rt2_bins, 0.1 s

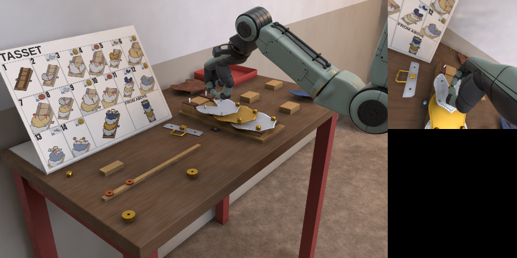R 559 59 877, 1 0 -100, 98 -20 1, 0, tips 22 41 129, 24 67 132, 8 54 77, -13 51 69. Base. Camera -190 783 1277, 69 -58 -43, -65 -76 -1

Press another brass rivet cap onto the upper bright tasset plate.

0 120 131 123 128 128 128 255 128 128 128 128 128 128 128 128 128 128 128 128 128 128 128
